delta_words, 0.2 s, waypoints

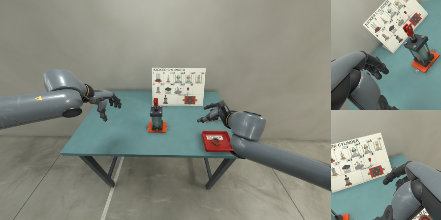R 183 389 401, -58 70 41, 58 1 81, 49, tips 16 2 123, 28 90 125, 6 44 75, -13 40 66. L -245 365 395, 1 100 1, -30 1 -95, 73, tips 17 -2 123, 28 -91 125, 6 -92 125, -17 -91 121. Base. Head 0 42. Camera 639, 0 67 74, 100 0 0

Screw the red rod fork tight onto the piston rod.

R right 1 away 1 tipaway 0 close 1t500500500i500500500m500500499r500500500 L left 9 down 1 near 6 tipnear 1 cw 4 open 1t500499500i500499500m500499500r500500500 B500500500 E500500
